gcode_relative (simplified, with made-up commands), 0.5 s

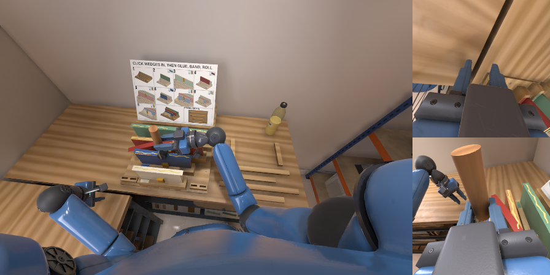R 457 121 240, 15 97 -20, 99 -16 1, 30. L 364 419 50, 34 0 -94, 94 0 34, 36. Base. Camera 100 -11 739, 58 -9 -81, -15 -99 0

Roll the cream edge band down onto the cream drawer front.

T1 G91 G1 X-65.5 Y10.7 Z9.3 A-0.1 B0.1 C0.4 S0.0
